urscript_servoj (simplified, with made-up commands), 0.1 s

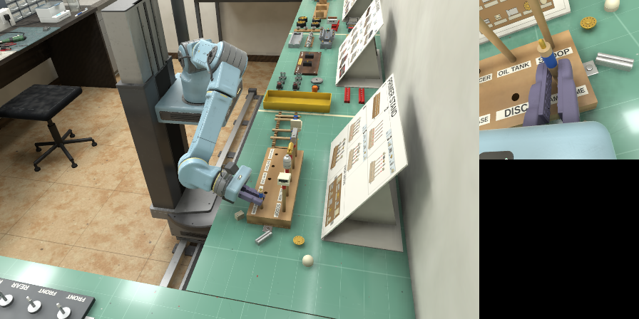R joints 52 69 -38 81 94 101 17, 422 -609 64, 95 -18 -26, -18 -98 0, 8. Torso joints 484. Base. Camera 584 -1288 743, -23 76 -61, 97 23 -7
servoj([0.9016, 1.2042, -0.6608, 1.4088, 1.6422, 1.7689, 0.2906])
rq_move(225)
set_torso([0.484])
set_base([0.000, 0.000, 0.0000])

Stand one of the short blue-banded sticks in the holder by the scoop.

servoj([0.9020, 1.2053, -0.6599, 1.4087, 1.6425, 1.7685, 0.2896])
rq_move(172)
